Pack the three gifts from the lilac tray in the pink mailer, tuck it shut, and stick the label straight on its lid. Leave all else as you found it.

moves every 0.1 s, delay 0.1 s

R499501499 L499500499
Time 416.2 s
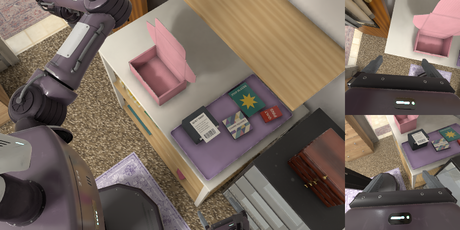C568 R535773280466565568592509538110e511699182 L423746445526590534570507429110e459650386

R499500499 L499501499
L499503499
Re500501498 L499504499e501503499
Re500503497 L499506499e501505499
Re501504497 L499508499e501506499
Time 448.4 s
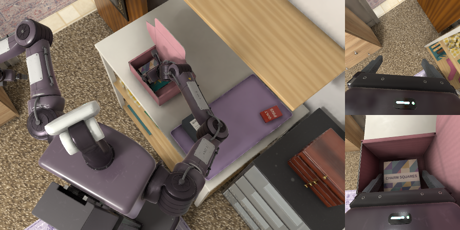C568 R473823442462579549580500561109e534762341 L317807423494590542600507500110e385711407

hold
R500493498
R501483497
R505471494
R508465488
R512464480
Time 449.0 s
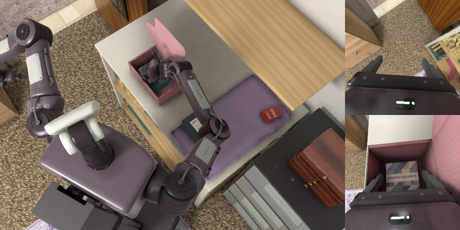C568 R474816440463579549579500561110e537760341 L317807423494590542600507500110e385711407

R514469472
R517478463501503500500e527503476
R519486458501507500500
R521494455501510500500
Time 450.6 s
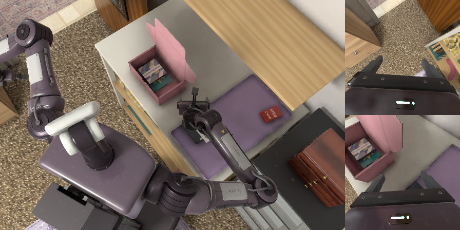C568 R523802394510571570599493493101e570758288 L317807423494590542600507500110e385711407

R545506494504518499497
R545505493503518499500
R544506493503517499497
R544506494503517499500
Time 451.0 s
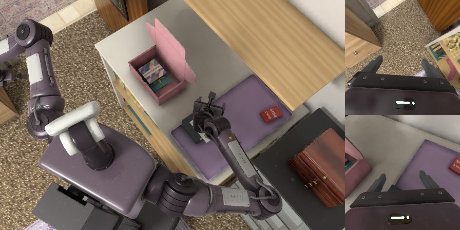C568 R543804391529567568594493466095e571755280 L317807423494590542600507500110e385711407

R545506494503517499497
R544505493504517499500
R543506492504517499497
R544506492503517499500
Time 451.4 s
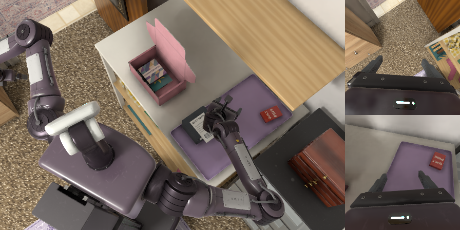C568 R563806389547564561582494443089e572753276 L317807423494590542600507500110e385711407

R544506493503517499500
R544505493503517499500
R543505492503517499495
R542506492503517499500
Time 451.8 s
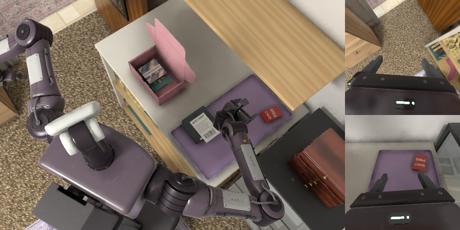C568 R582808386562561550564496424086e572753276 L317807423494590542600507500110e385711407

R539506492503516499500
R531504493503513499500
R522503495502509499500
R511502498501505499500
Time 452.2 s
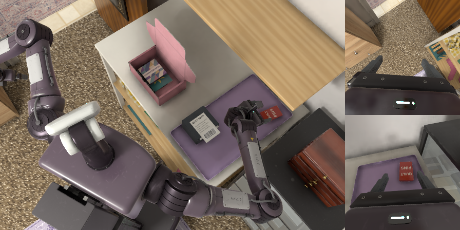C568 R599810383573558536545500411081e571755278 L317807423493590542600507500110e385711407

R503501499
hold
hold
hold
hold
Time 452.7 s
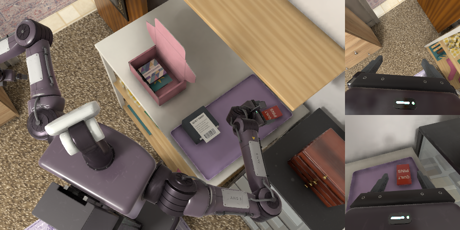C568 R602810383575557533541500409081e571756279 L317807423493590542600507500110e385711407

hold
R505507501
R511514503
R515519506500499500500
R516522506
R514521505
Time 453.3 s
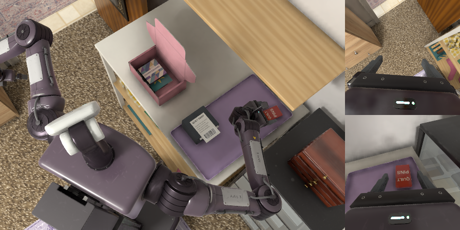C568 R606815384575557533541500409081e571756281 L317807423493590542600507500110e385711407

R510519503
R506516502
R503513501
R501507500
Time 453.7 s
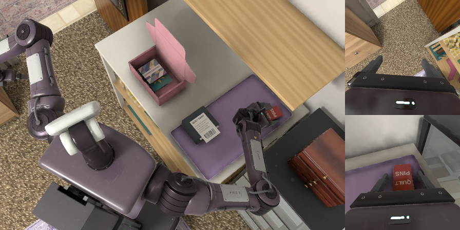C568 R611823386575557534541500409081e570757285 L317807423493590542600507500110e385711407

hold
hold
R500503498500499501460
R500503498500499501460
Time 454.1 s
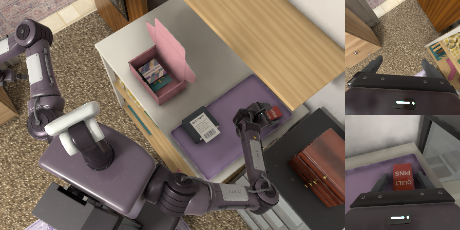C568 R611824387575557534541500409081e570758286 L317807423494590542600507500110e385711407

R500503499500500500460
R499503499
R500503498499500501460
R500503498499500501460
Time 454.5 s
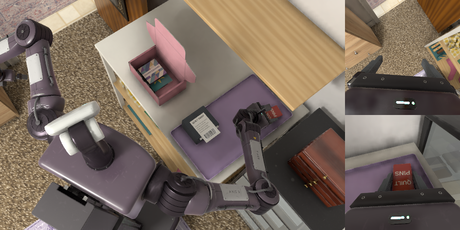C568 R611824387575556534542500409055e570757285 L317807423494590542600507500110e385711407

R500504498500500500490
R499503498500500500490
R500503498499500501490
hold
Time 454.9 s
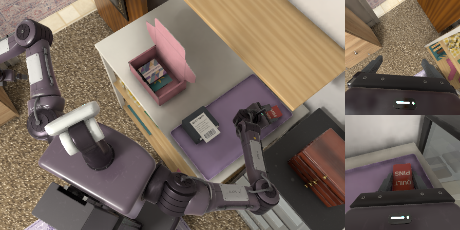C568 R611824387575556535542500409054e570757285 L317807423494590542600507500110e385711407

hold
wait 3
R500494499
R499485498
R498474498
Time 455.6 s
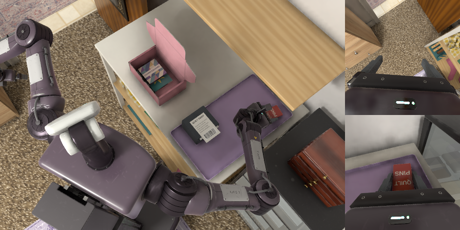C568 R611822387575557534542500409054e570757285 L317807423493590542600507500110e385711407

R496468497
R492463497
R486463497500498500500
R474472500500492500500
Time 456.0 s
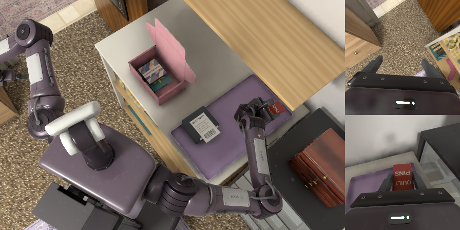C568 R609807386574557535543500409054e571755281 L317807423493590542600507500110e385711407

R463483502500487500500
R457493505500484500500
R456499506500483500500
R456501506500482500500
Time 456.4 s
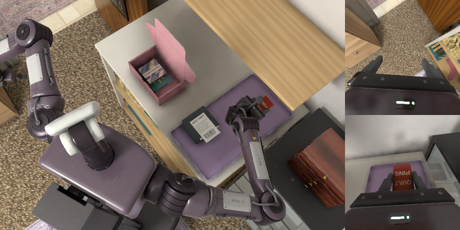C568 R592801387566557549560499420054e572752276 L317807423494590542600507500110e385711407

R455501506500482500500
R455501506501482500500
R455501505501482500500
R455501505500482500500
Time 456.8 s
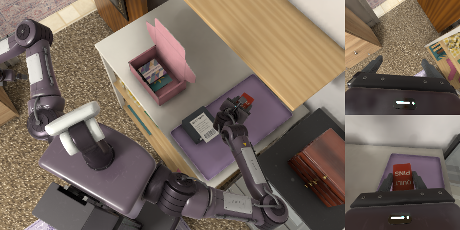C568 R572801390550557565579499439054e573749273 L317807423493590542600507500110e385711407

R454501505500482501500
R454501505500482501500
R455501504500482500500
R454500504500482500500
